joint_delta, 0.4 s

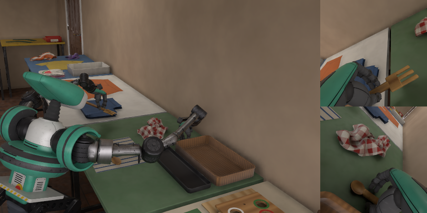R joints 102 50 -45 50 93 -93 -65, 685 -407 17, 6 -3 -100, 47 88 0, 30, tips 15 24 124, 24 69 126, 6 69 125, -10 40 66, -21 39 59. L joints 120 46 -69 107 65 -91 56, 625 138 106, 7 0 -100, -100 0 -7, 12, tips 15 -32 125, 25 -58 126, 7 -59 125, -10 -43 56, -22 -41 51. Torso joints 54. Base. Camera -726 -1144 768, 79 51 -33, 55 -84 3

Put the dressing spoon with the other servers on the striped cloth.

R496499501496500503495501t500500500i500500500m500500500r500499499l500500500 L500499500499500500500488t503483495i498510496m499507497r500500500l500500500 B500500500
